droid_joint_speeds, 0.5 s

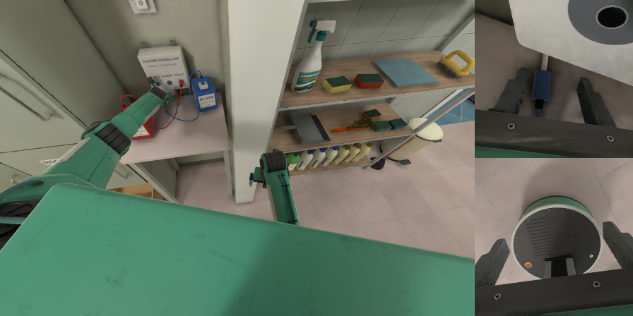R joints 1 -8 -24 109 -7 -113 22, 420 -55 880, 0 0 -100, 0 -100 0, 110. L joints 53 34 -52 36 -154 37 48, 834 578 907, 62 37 -69, 52 -86 0, 57. Torso joints 800. Base. Camera 123 15 1575, 51 9 -85, 18 -98 0

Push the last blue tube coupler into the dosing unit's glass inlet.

[0.00, 0.00, 0.00, 0.00, 0.00, 0.00, 0.00, 0.00, 0.03, -0.03, -0.11, -0.11, 0.06, -0.08, 0.02, 0.48, -0.002, 0.000, 0.000, 0.000]
